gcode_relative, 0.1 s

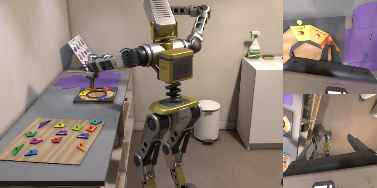R 394 -249 355, 0 0 -100, 0 -100 0, 110. L 623 207 49, 10 7 -99, 60 -80 0, 11. Base. Camera -1405 1116 794, 78 -51 -35, -56 -83 -3

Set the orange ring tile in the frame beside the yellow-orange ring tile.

T2 G91 G1 X-0.1 Y-0.1 Z-3.3 A0.0 B0.0 C0.0 S0.0
